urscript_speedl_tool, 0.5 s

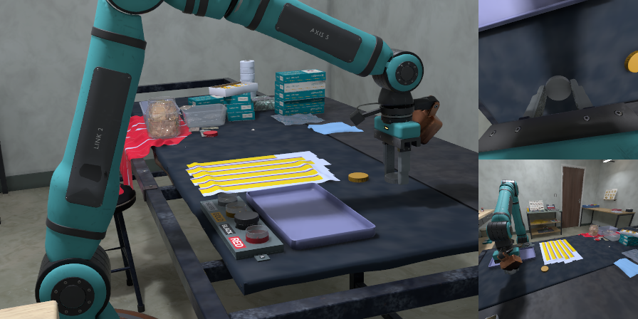R 315 401 1254, 1 100 0, -28 0 96, 46. Camera 464, -1 27 96, 100 5 0

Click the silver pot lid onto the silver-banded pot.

speedl(in_tool([0.213, 0.062, -0.034, 0.00, -0.11, 0.00]), a=5)
rq_move(170)
